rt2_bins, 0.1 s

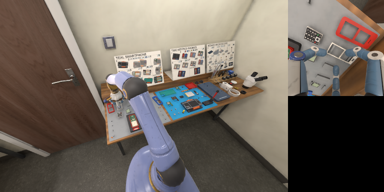R 590 152 40, 0 -1 -100, 100 1 0, 52, tips 0 -34 135, 29 17 135, -29 17 135. Base. Camera 18 124 648, 69 -23 -69, -32 -95 0

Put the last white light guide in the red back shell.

0 128 128 120 128 128 128 161 128 128 128 128 128 128 128 128 128 128 128 128
